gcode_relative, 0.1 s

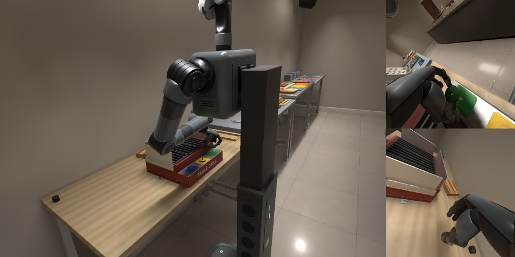R 506 -433 168, 0 0 -100, 58 81 0, 39, tips 16 19 124, 26 74 125, 6 75 125, -13 40 67. L 244 -206 112, 9 -4 -99, 39 92 0, 21, tips 17 -20 108, 26 -71 109, 6 -45 65, -13 -42 58. Base. Camera -381 810 656, 57 -75 -33, -81 -58 -6

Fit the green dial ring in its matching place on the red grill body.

T1 G91 G1 X0.0 Y0.0 Z0.0 A0.0 B0.0 C0.0 S39.6
T2 G91 G1 X-0.1 Y0.1 Z-1.1 A0.0 B0.0 C0.0 S6.2
